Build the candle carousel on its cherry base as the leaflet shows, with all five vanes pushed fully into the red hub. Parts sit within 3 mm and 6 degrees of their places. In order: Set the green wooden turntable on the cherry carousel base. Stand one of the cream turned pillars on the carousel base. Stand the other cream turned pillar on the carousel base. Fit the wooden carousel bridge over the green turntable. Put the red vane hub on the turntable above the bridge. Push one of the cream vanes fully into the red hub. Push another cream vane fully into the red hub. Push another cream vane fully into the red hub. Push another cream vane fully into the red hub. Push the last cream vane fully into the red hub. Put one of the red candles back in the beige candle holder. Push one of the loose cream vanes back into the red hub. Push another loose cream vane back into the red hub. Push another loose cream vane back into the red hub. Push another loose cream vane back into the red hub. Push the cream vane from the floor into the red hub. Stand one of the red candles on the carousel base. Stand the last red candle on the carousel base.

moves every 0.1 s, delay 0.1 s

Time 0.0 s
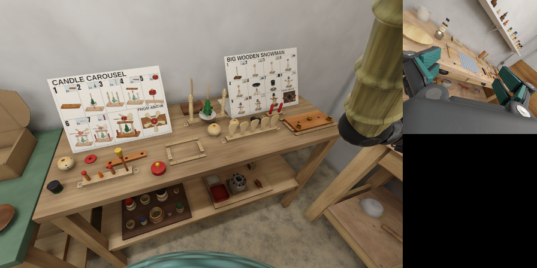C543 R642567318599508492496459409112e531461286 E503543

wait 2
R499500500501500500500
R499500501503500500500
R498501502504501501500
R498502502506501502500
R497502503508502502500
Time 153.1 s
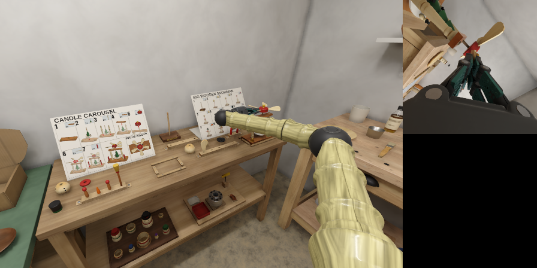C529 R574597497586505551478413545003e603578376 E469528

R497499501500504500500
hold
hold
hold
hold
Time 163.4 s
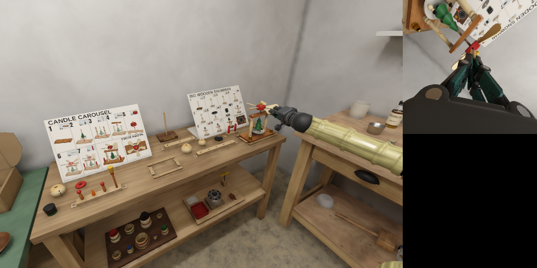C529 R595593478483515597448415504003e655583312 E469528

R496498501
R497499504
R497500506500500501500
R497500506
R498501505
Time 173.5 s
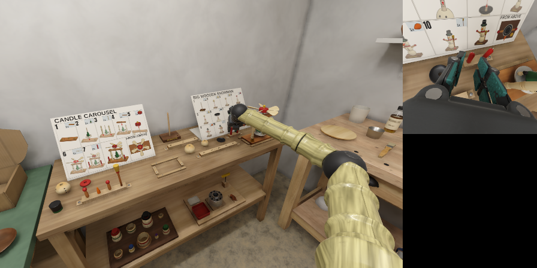C529 R547627504500573568600501499030e617596367 E469528

hold
hold
R500504503
R500510508
R499515511e491509505
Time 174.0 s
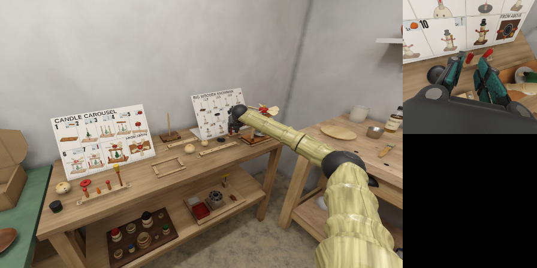C529 R547629506500573568600501499030e617596368 E469528

R500516512
R500513510
R500506506
R500502502
hold
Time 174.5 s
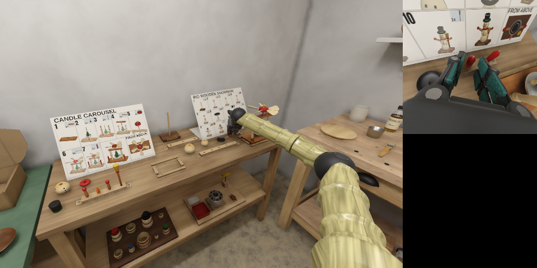C529 R547636511500573568600501499030e612599370 E469528

hold
R499499499500500500470
R499499499
hold
hold
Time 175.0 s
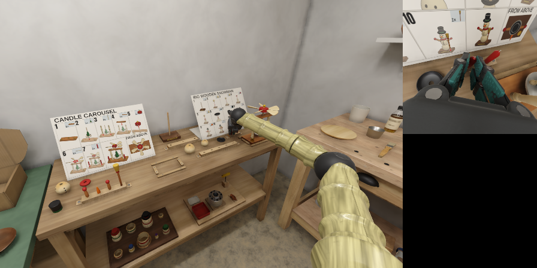C529 R547636511500573568600501499013e612599370 E469528

R500499500
R500495500
R500490499
R500484499
R500480499
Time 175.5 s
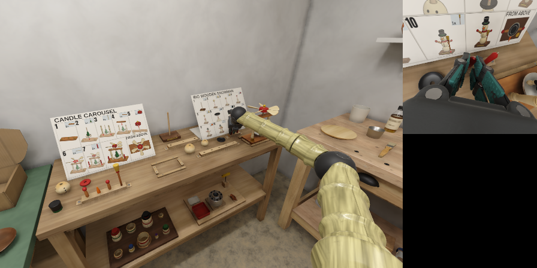C529 R547633511499573568600501500013e612599370 E469528

R499483499
R499489500
R499494500
hold
hold
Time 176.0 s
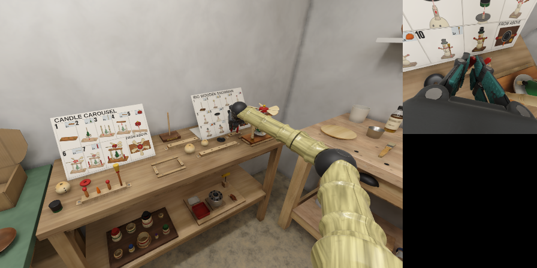C529 R547627511499573568600501500013e612596370 E469528

hold
R503498492500499500500
R507497483500497500500
R514493471500494500500
R518491461500491500500e541492471
R522490455500490500500e545491465
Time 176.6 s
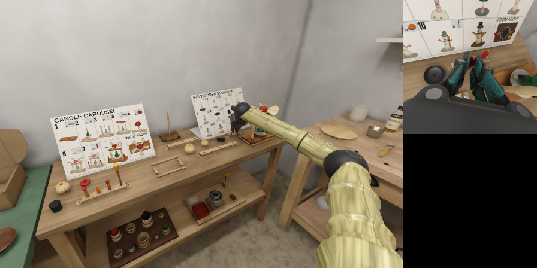C529 R551626504497573568600501504013e620595365 E469528

R524491456499489500500
R528491461499489500500
R532493467499489500500
R536494475499489500500
R541495483500489500500
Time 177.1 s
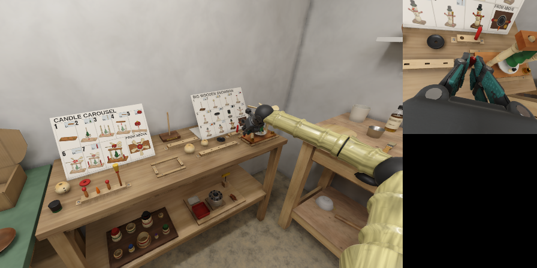C529 R565622483484573567597500523013e642587345 E469528

R546497490500489500500
R549498496499489500500
R548497502500490500500
R546498507500490500500
R540498514500490499500
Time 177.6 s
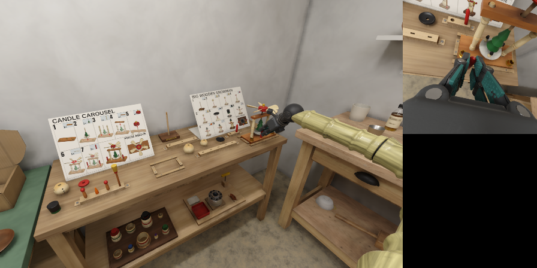C529 R590621478471573562591500542013e651581329 E469528

R535497522500490499500
R528498530500490499500
R523497535501491499500
R517497536501492499500e462518545
R512495535501493498500e454520552
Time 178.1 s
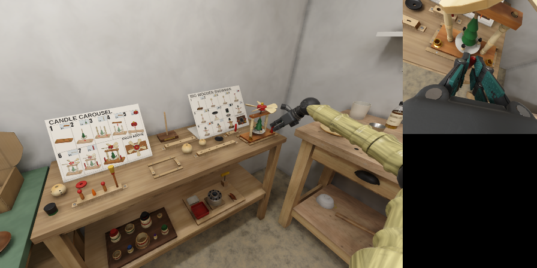C529 R606621491459573555581501559013e640584336 E469528

R508499531500494498500e447515552
R504501524500495498500
R502501519501496498500
R499504510501497499500
R480502500
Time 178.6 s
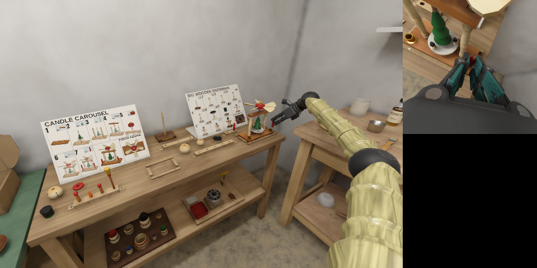C530 R614625506454573550574501567013e617588353 E469528

R461494496
hold
R433478501
hold
R459479490502495498500
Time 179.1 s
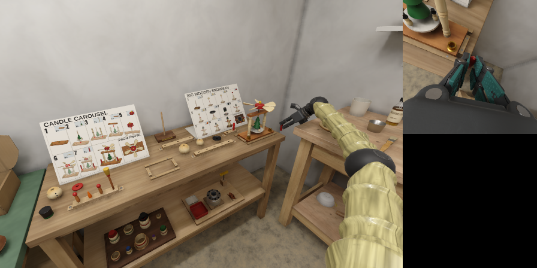C530 R625632506457574552579503562013e616589352 E469528

hold
hold
hold
R430482502
R430481502
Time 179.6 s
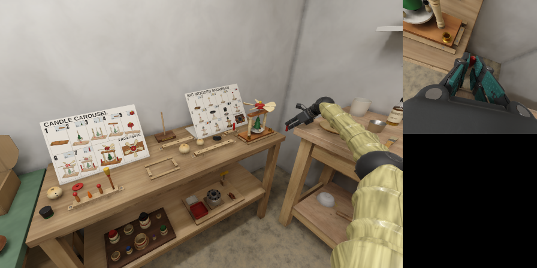C530 R632632502461575554582502557013e621589348 E469528

R428478503
R426476503504487499500
R421472502504486499500
R418469502503485499500
R416468502503485499500
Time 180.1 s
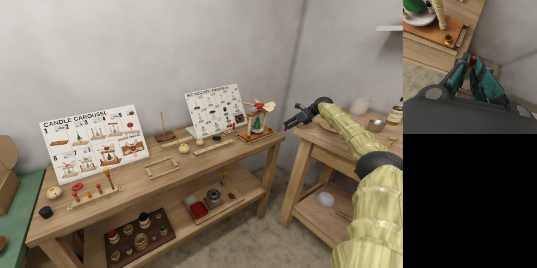C530 R629631503460574554581502558013e621589347 E469528

R415468502504485498500
R417469501504485498500
R419471500503485499500
R422475499503486499500
R424478498503486498500
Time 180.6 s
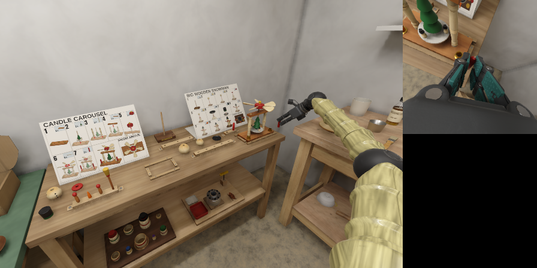C530 R618625504456573551576501565013e619587349 E469528

R427480498503487498500
R429482498503487499500
R432484497503487499500
R435485496503488498500
R442489496503489498500
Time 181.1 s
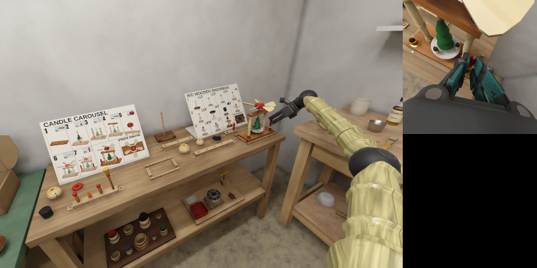C530 R605622505452573549571500570013e617588351 E469528

R450493496503490499500
R457495496
R462494495
R463493495
hold
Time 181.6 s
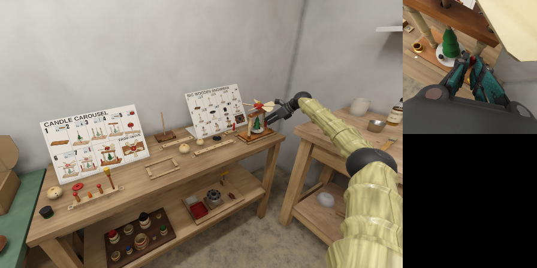C530 R599624505450572548568499573013e617589352 E469528

hold
hold
R486487491501500499500
hold
hold
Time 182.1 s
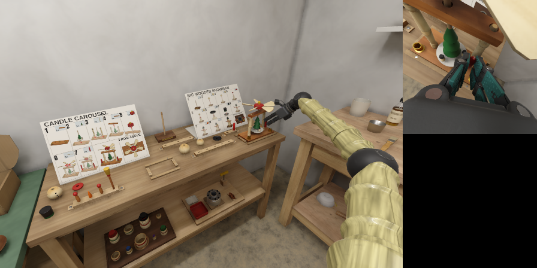C530 R601624504452572549571499571013e620588350 E469528

R469493498501494498500
hold
hold
R475491495
R473492497
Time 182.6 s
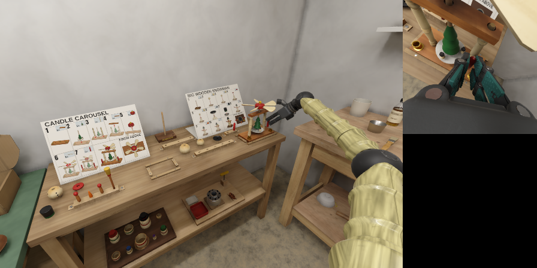C530 R602623504452572550571499571013e620588350 E469528

hold
hold
hold
hold
hold
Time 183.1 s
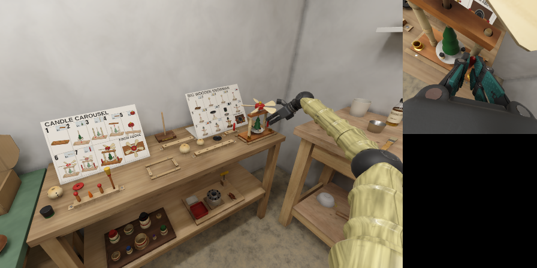C530 R602623504452572550571498571013e620588350 E469528

hold
hold
hold
hold
hold
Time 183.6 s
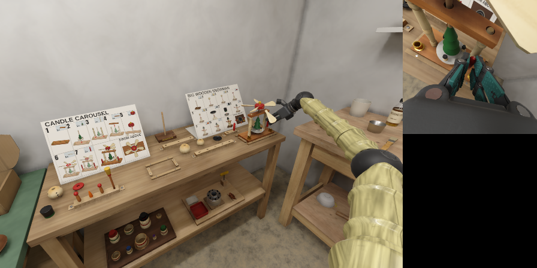C530 R602623504452572549570498571013e620588351 E469528

hold
hold
hold
hold
hold
